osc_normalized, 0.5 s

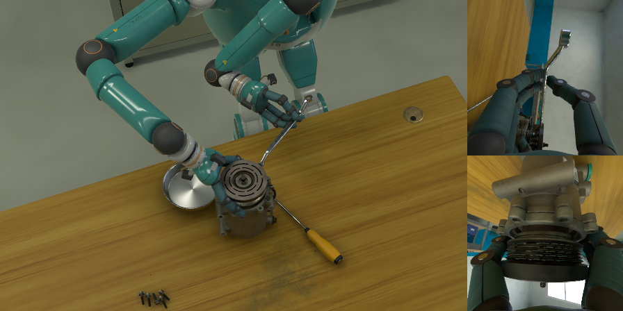R 599 -262 154, 33 61 -72, -91 40 -8, 108, tips 0 -63 147, 12 62 148, -12 62 149. L 461 -91 189, 80 60 -5, 1 7 100, 0, tips 0 9 145, 12 -8 146, -12 -9 147. Camera 1522 -479 1729, -54 12 -83, 28 96 -4

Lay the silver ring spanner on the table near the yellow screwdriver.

[0.000, 0.000, 0.000, 0.000, 0.000, 0.000, -0.47, 0.000, 0.000, 0.000, 0.000, 0.000, 0.000, 0.000, 0.000, 0.000, 0.033, 0.032, 0.015, 0.006, 0.009, -0.067, 1.00, 0.000, 0.000, 0.000, 0.000, 0.000, 0.000, 0.000, 0.000, 0.000]
